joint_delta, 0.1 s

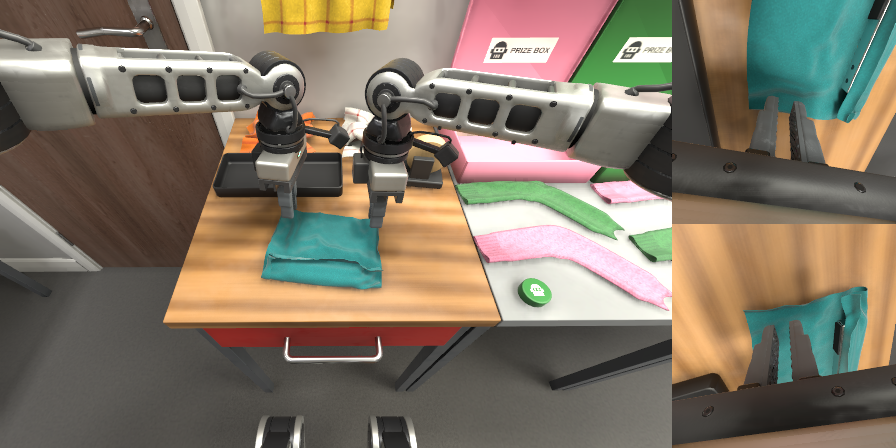R joints 80 23 -90 86 -90 89 152, 438 -68 855, -16 3 -99, -99 -1 16, 13. L joints 90 21 -104 80 -81 82 -40, 460 83 855, -16 3 -99, -97 15 17, 13. Torso joints 383. Base. Head 0 52. Camera 115 0 1249, 62 0 -79, 0 -100 0

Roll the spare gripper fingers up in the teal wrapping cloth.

R509510485541437469536500 L518516480549449440539500
